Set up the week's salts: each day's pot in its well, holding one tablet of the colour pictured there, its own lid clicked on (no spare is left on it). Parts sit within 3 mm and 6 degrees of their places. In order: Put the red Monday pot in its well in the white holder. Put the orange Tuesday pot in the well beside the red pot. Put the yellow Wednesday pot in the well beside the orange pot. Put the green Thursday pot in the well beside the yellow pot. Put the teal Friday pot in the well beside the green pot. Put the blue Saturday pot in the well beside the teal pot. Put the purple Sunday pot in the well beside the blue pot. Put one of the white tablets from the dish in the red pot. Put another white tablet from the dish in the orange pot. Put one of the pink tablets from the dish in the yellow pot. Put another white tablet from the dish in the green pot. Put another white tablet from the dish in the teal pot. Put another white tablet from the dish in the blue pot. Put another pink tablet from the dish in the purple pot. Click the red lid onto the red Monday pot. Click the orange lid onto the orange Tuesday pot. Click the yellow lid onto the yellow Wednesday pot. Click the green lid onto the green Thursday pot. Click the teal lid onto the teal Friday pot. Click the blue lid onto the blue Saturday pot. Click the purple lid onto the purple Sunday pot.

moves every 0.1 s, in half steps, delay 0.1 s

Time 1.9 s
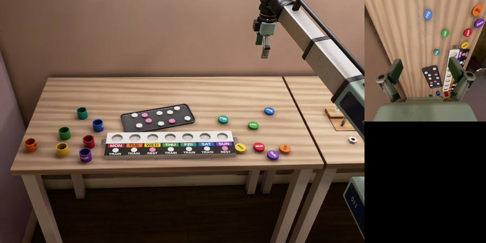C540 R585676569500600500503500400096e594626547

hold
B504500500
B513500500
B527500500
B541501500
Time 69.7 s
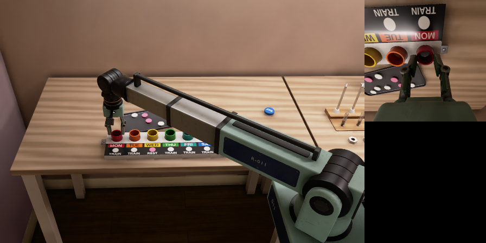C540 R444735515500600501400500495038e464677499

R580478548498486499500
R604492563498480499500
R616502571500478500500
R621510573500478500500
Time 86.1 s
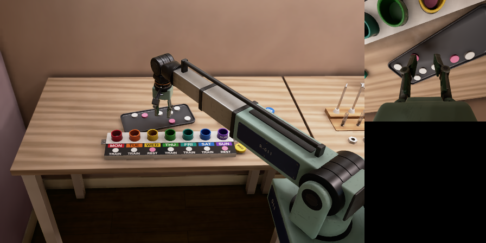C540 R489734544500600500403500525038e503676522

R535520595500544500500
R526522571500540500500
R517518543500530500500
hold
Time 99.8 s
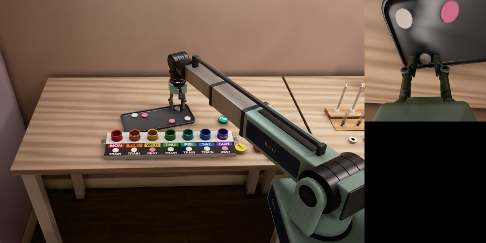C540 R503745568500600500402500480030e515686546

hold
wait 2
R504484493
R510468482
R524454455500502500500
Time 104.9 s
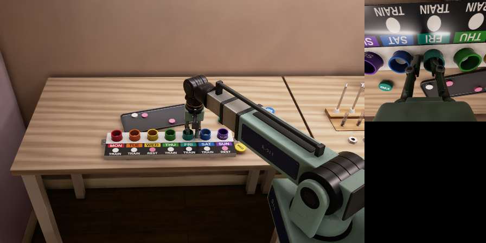C540 R518742519499600500400499496022e532682498

R500434500
R506422499
R514440499
R533472501
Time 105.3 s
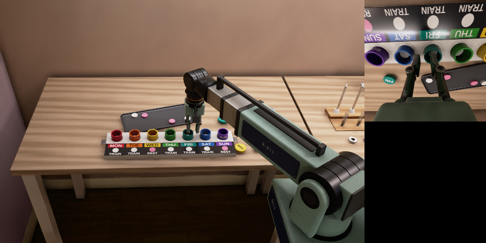C540 R519733519500600500400500496022e532676498

R549496504
R550512503
R543522502
R527534502
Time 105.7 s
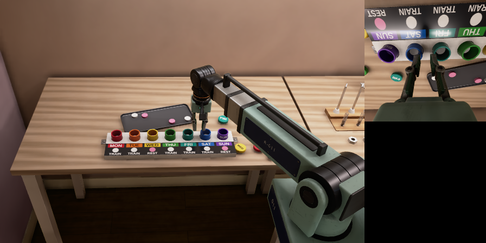C540 R525732519500600500400500496022e537674498

R513542500
R504548501
R502546501
R500536500
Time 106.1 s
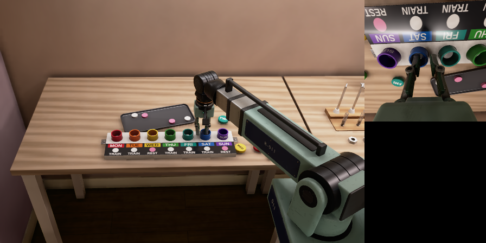C540 R528738519500600500400500496022e540679498

R500522500
R496512499
R493506496
R490506497
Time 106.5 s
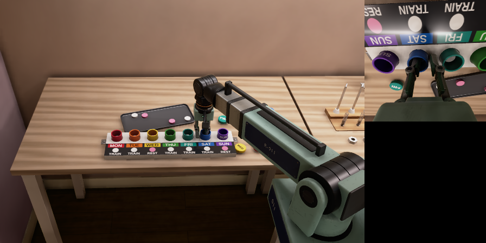C540 R528742519500600500400500496022e540682498

hold
hold
hold
hold
R500466500
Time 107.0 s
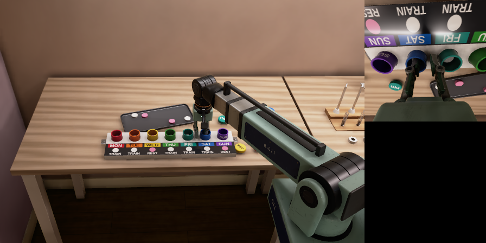C540 R527742519501600500400501496022e539682497

R500434503500500503516
R493424512500498503500
R477442525500494500500
R450472547500492500500
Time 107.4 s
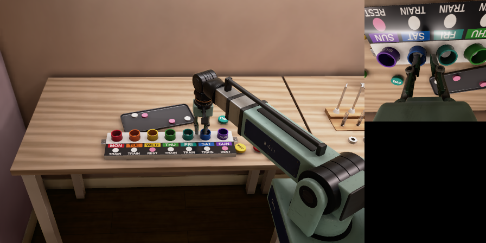C540 R527735519500600500400500495022e539676497

R427492569500492500500
R409506583500492500500
R400516591500492500500
R399522593500492500500
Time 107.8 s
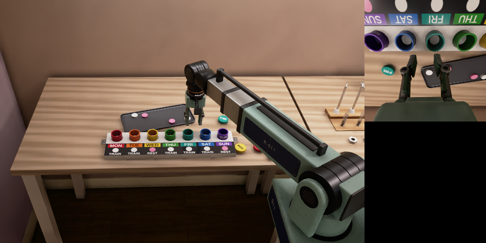C540 R517731528500600500400500491038e530674506

R403526588500492500500
R421530572
R441530555500494500500
R466522531
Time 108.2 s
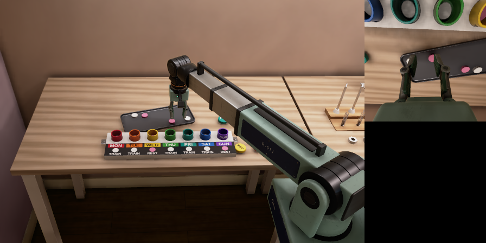C540 R503735542500600500401500487038e516677521

R482514516502496501500
R493506505
hold
hold
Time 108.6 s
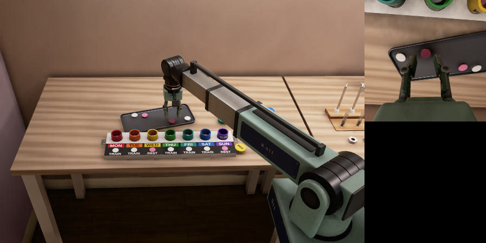C540 R498738546500600500401500485038e512680525

R499526502
R497546503
R497552503
R499538502
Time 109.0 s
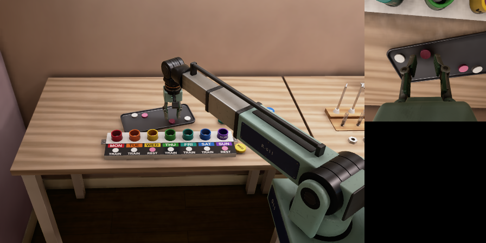C540 R498741546500600500401500485038e512682525

hold
hold
hold
R500500500500500500477
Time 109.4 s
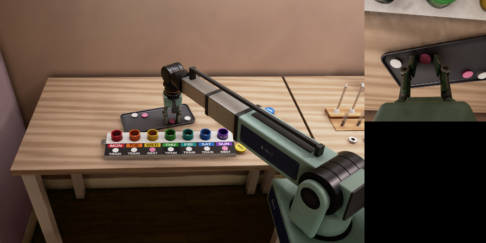C540 R498745546500600500401500485038e512686525

hold
hold
hold
hold
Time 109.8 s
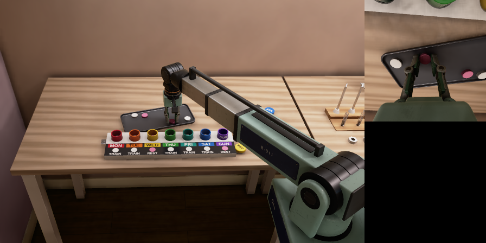C540 R498745546500600500401500485025e512686525

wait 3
R504482498
R509464495
R537450481500502500500
R568448466500504500500
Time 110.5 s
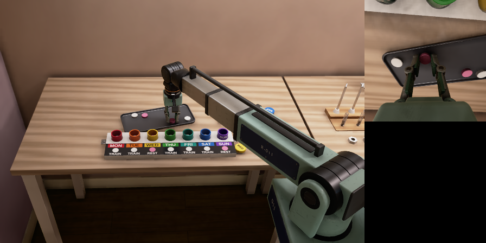C540 R498743546500600500401500485025e512684525

R596452450500506500500
R614458442500506500500
R622464438500506500500
R625468438498506499500
